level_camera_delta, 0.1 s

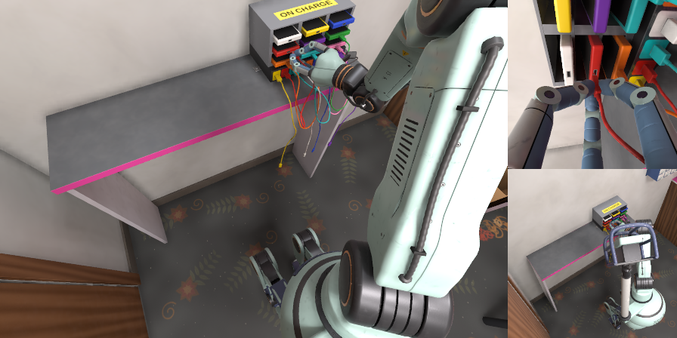R 126 429 600, -62 18 77, -26 87 -42, 3, tips 0 -4 145, 8 11 147, -10 6 147. Base. Head -25 62. Camera 1389, 0 88 47, 100 0 0

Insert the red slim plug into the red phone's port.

R498503503500500500497t500515491i487484491m506495497 B500500500 E501499
